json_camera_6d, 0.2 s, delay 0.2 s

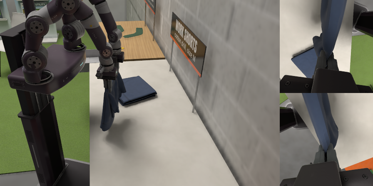R -165 -19 1361, -1 84 55, 99 8 -12, 9. L -142 -128 1533, -3 83 55, -99 -10 10, 8. Base. Camera 1857, 2 -84 -54
{"right": {"position": [-0.165, -0.019, 1.361], "rotation": [0.143, -0.539, 0.830, 0.990, 0.085, -0.115], "gripper": 0.009}, "left": {"position": [-0.142, -0.128, 1.533], "rotation": [-0.134, 0.542, -0.829, -0.991, -0.096, 0.097], "gripper": 0.008}, "base": [0.000, 0.000, 0.000]}

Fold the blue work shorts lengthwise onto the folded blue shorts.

{"right": {"position": [-0.220, -0.011, 1.347], "rotation": [0.222, -0.529, 0.819, 0.975, 0.135, -0.177], "gripper": 0.005}, "left": {"position": [-0.181, -0.120, 1.517], "rotation": [-0.211, 0.531, -0.821, -0.977, -0.137, 0.162], "gripper": 0.006}, "base": [0.000, 0.000, 0.000]}
